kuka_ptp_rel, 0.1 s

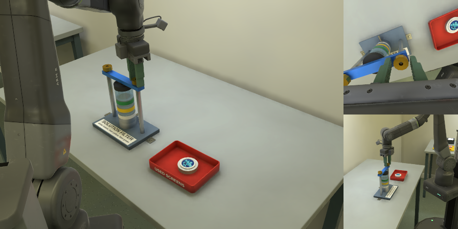R joints 18 24 87 0 69 -130, 466 -204 200, -1 0 -100, -93 -37 1, 37. Torso joints 457. Camera -444 -193 668, 83 -10 -55, -14 -99 -4

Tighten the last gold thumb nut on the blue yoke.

PTP_REL {A1 -0.13, A2 -0.03, A3 -0.01, A4 -0.02, A5 0.06, A6 -5.27}
GRIP(0.2)
